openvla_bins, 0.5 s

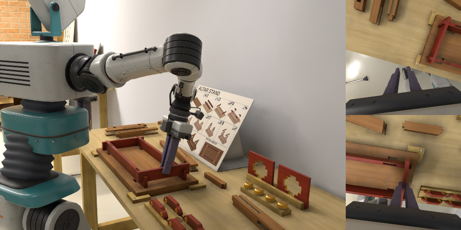R -25 176 1125, -25 96 10, 46 21 -87, 11. L -380 50 1495, -1 97 23, 79 15 -60, 25. Base. Camera 494, 1 -97 -22

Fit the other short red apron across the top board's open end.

128 133 130 128 128 128 0 128 128 128 128 128 128 50 128 128 128
